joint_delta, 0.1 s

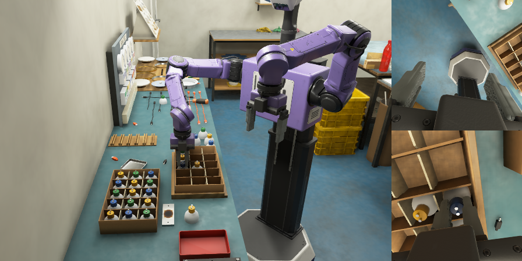R joints 100 33 68 93 -57 -87 36, 527 -129 64, 0 0 -100, 72 -69 0, 21. L joints 156 15 17 81 8 -95 43, 536 243 338, 0 0 -100, 0 -100 0, 94. Torso joints 737. Base. Camera 1312 730 778, -63 -64 -44, -71 70 1

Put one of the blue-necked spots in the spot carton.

R499500499499498502499496 B500500500
